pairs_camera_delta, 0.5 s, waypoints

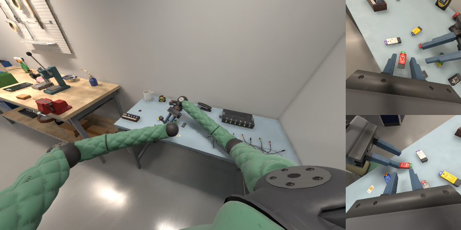R -44 58 923, -59 81 -5, -68 -46 56, 31. L -83 102 883, -36 7 93, 88 -30 36, 36. Camera 682, 0 -78 -63

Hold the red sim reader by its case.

R: position x=+0 y=+0 z=+0 | L: position x=-4 y=+16 z=+26
